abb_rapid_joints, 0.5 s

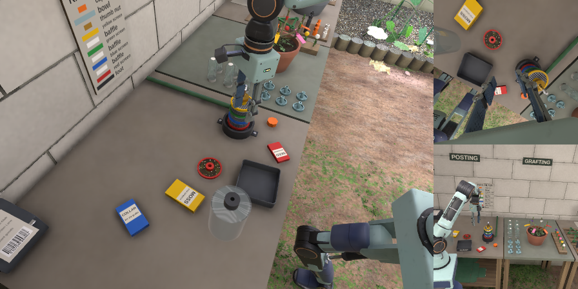R joints 52 37 41 91 -27 61 -50, 512 -219 197, 0 -1 -100, 71 -70 0, 51. Torso joints 313. Base. Camera 468 301 666, 13 -62 -78, -95 -30 8
MoveAbsJ [52.5,37.3,40.6,91.4,-27.2,61.3,-49.6], vmax, fine, tool0;
g_MoveTo 51.1;
Set_torso [313.2];
Set_base [0.0,0.0,0.0];

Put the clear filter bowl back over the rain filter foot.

MoveAbsJ [38.5,28.1,31.5,102.2,-17.3,55.0,1.3], vmax, fine, tool0;
Set_base [-0.1,0.1,0.0];
